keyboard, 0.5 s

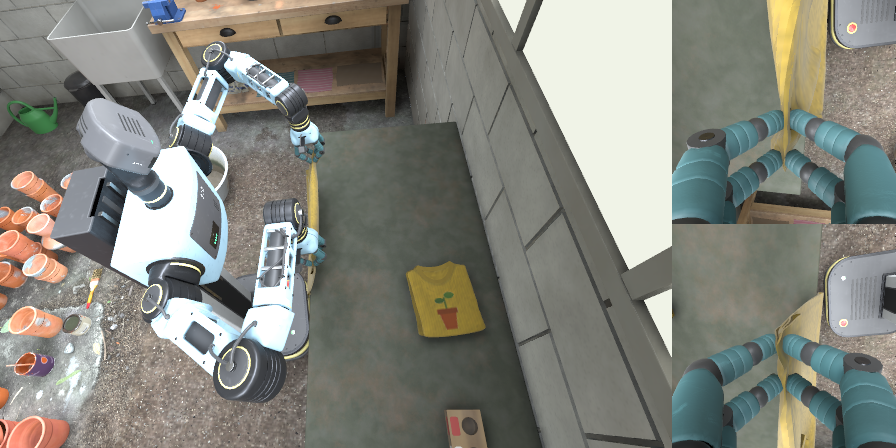R -153 791 361, 11 99 0, -99 11 -1, 0, tips 19 -10 129, 19 6 127, -19 8 129, -19 -8 128. L -162 790 722, 10 100 0, -100 10 -1, 0, tips 19 10 129, 19 -6 128, -19 -8 128, -19 8 129. Base. Camera 1805, -10 86 50, 99 11 0

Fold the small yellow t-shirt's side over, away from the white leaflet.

R> d42 r2 s2 l4 L> d45 r2 s2 e1 l4
